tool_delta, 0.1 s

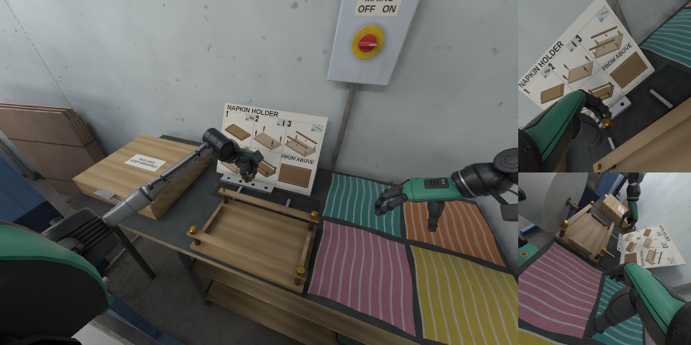R 359 433 323, 0 100 1, -89 0 46, 96, tips 15 -12 123, 21 106 124, 4 106 125, -13 107 122, -28 104 102. L -44 469 530, 1 100 1, -45 1 -89, 12, tips 15 -34 124, 24 -61 125, 6 -61 125, -10 -43 56, -22 -41 51. Base. Head 22 38. Camera 602, -1 65 76, 100 2 0

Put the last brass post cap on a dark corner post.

R500500500500500500500t500500500i500500500m500500500r500500500 L468524500499500496488t501486496i499507498m500508497r500500499l500500500 B500500500 E501499
